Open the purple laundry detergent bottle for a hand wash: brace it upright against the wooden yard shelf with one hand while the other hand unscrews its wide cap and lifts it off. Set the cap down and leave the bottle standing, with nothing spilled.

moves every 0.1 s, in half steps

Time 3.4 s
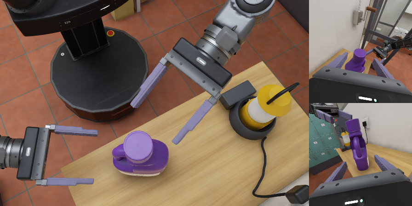C568 R468648274597526499499500400100e400573338 L502611284439544434426500567092e519566409

hold
R499498503
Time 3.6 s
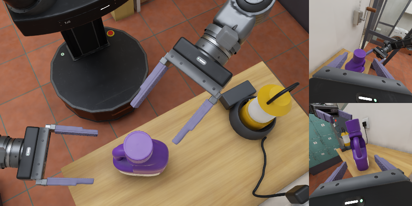C568 R468648274597526499499500400100e400573338 L502611284439544434426500567092e519566409

hold
hold
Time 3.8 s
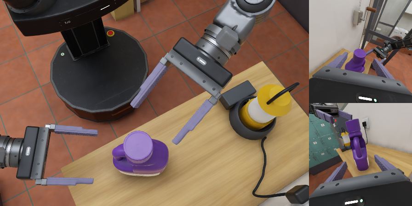C568 R468648274597526499499500400100e400573338 L502611284439544434426500567092e519566409

L499498504
hold
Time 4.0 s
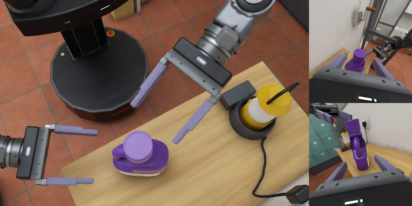C568 R468648274597526499499500400100e400573338 L502611284439544434426500567092e519566409

R501498502 L499498504
hold
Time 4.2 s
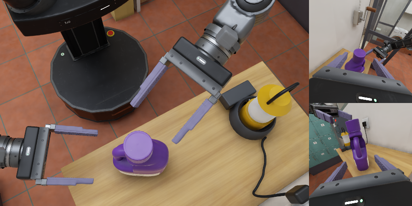C568 R468648274597526499499500400100e400573338 L502611284439544434426500567092e519566409

hold
R511502503500502500500e495500497 L497502497498502501488
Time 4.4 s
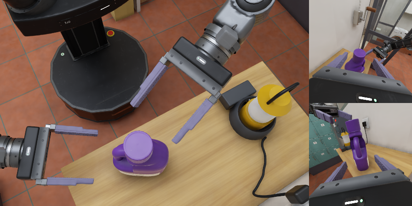C568 R469649274597526499499500400100e400573338 L502611284439544434426500568092e519566409

R525506505500504500500e489500497 L493508490
R538512507500506500500e489502497 L486514483
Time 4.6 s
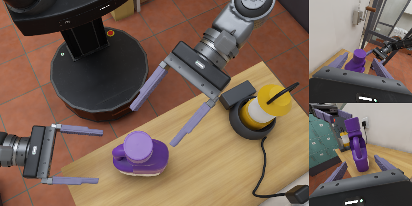C568 R472650275597526497497500400100e399573338 L501613282439544434427500568085e519567408

R550514506500506500500e499506496 L481518481
R556514504 L481518479
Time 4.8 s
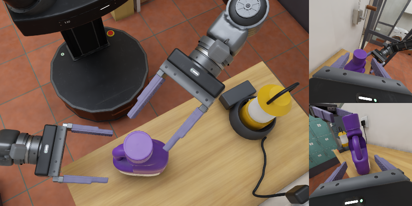C568 R478652275597526495495500400100e399574337 L499615280439544434427500568080e519569406

R557514501500502500500 L480516477
R557512501 L478516477
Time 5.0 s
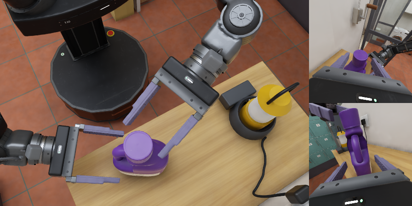C568 R483653275597526495495500400100e401575336 L497616277439544434427500568080e518571403

R554512500 L478514477
R548510500 L480514481
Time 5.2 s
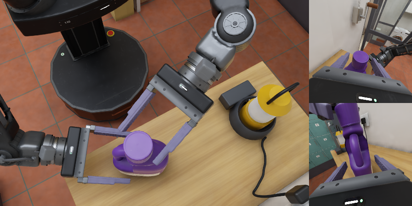C568 R491655275596526495495500400100e404577336 L494619274439544434427500568080e517572401

R540510500500502500482 L483510486500500500484
R529506499 L489506491
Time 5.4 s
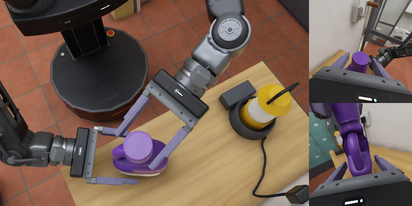C568 R495656274596526494494501400100e406579335 L492620272438544434427500568080e517573399

R520502502 L492504494
R509500501
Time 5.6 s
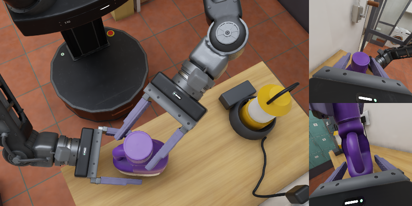C568 R496656274596526494494501400098e407579335 L492620272438544434427500568067e516574398

L498498501
hold
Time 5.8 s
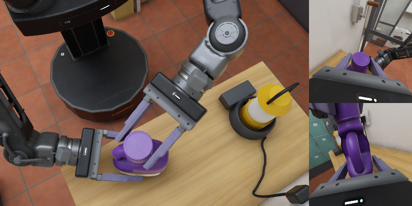C568 R496657274596526494494501400082e408580335 L492620271439544434427500568064e516574398

R499498503500500500460 L499498503499500498460
R499498503500500500460 L499498503500500500460
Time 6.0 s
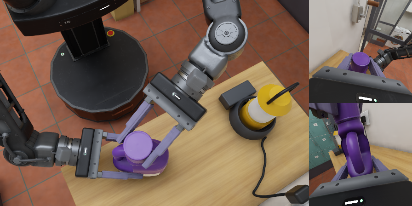C568 R496657274596526494494501400073e408580335 L492620271439544434427500568056e516574398

R501498502498500501460 L499498503498500501460
R501498502498500501490 L499498504498500501490
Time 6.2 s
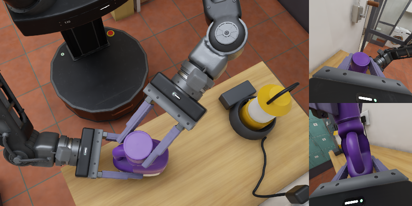C568 R496657274596526494494500400073e408580335 L492620272439544434427500568056e516574398

R501498502500500500490 L499498503500500500490
R501498502500500500490 L501498502500500500490
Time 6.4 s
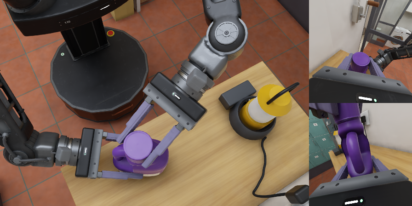C568 R496657274596526494494500400073e408580335 L492620271439544434427500568056e516574398

L499498503
hold
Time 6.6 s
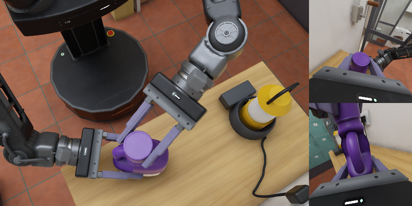C568 R496657274596526494494500400073e408580335 L492620271439544434427500568056e516574398

hold
hold
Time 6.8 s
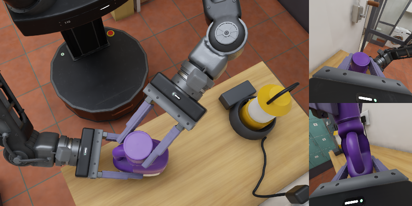C568 R496657274596526494494501400073e408580335 L492620271439544434427500568056e516574398

hold
R501500502 L497498499500496500500
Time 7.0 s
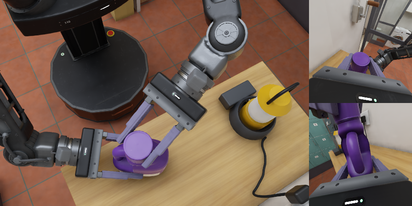C568 R496657274596526494494501400073e408580335 L492620271439544434427500568056e516574398

L494498495500490500500
L496498495498482501500
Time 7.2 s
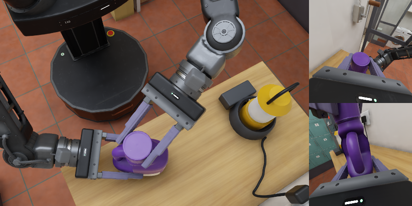C568 R496657274597525496496501400073e408580335 L492620271441544433425500566056e516573398

L498498494498474501500
L500498494498466501500
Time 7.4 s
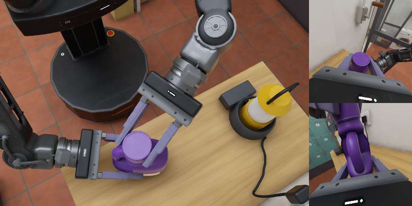C568 R496656274597525497496501400073e408581334 L492620271445544429421500561056e515570401

L500496494498460501500e482460531
L502496493498454501500
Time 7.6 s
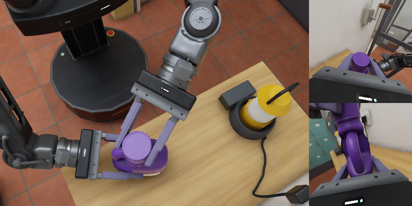C568 R496656274597525496496501400073e408581334 L492620271458544421412500547056e514566404

L502496493498448501500
L505498494496444501500
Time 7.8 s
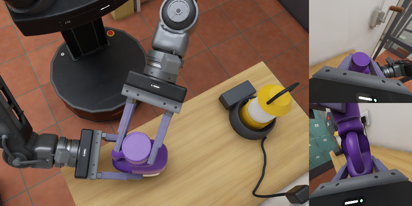C568 R496656274597525495494501400073e408581335 L493620270475544414404501529056e511562408

L503498497498444501500
L504498499500446500500
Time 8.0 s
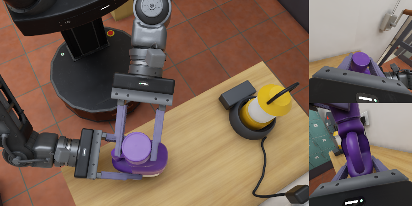C568 R496656274597525494493501400073e407580335 L494620270493544410400501508056e511560409

L504498501498446501500e483504480
R504502505 L505498503498444501500
